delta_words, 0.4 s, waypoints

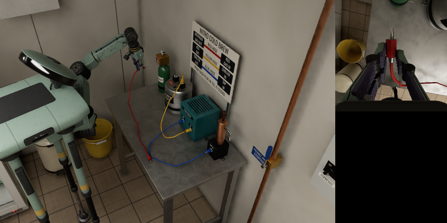R -171 1086 1628, 15 98 11, 64 -2 -77, 17. Base. Camera 1328, 0 67 74, 100 0 0

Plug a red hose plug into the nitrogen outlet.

R right 41 up 15 away 30 tipaway 1 cw 12 close 9 B500500500
